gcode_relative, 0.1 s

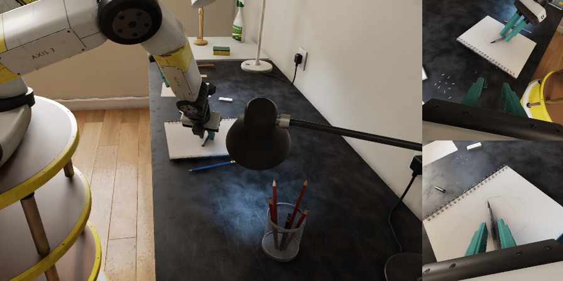R 654 178 31, 26 55 -79, 91 -42 0, 24. L 566 421 118, 27 -58 -77, -91 -42 0, 40. Camera 486 -770 613, 16 83 -53, 99 -16 4

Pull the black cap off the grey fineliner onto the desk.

T1 G91 G1 X0.0 Y-0.4 Z4.5
